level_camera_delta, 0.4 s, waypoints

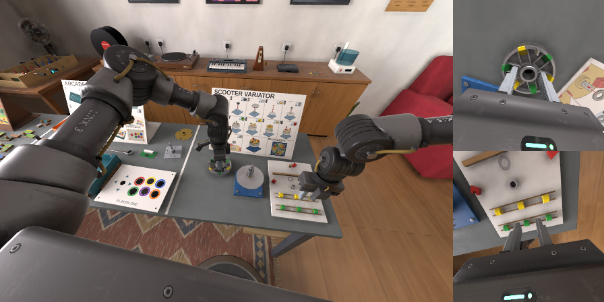R 287 511 237, 0 100 0, 99 0 -17, 30. L -31 557 424, 0 100 0, -6 0 100, 44. Base. Camera 592, 0 75 67, 100 0 0

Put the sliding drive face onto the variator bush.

R547529476500497500500 L499500500500499500500 B500500500
